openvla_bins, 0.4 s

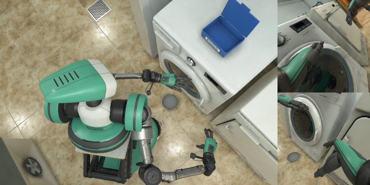R 389 280 1304, -8 -12 99, 47 -88 -7, 96, tips 15 -11 123, 23 104 125, 6 105 125, -10 41 66, -21 39 60. L 250 -49 1371, 67 13 73, -72 -12 68, 30, tips 55 -104 74, 27 -143 97, 4 -154 102, -23 -145 96, -44 -121 87. Camera 1904, -15 -22 -97

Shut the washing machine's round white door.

128 128 128 128 128 128 255 128 128 128 128 128 128 128 128 128 128 128 128 128 128 128 81 158 120 127 128 128 78 128 128 128 128 128 128 128 128 128 135 128 130 134 127 130
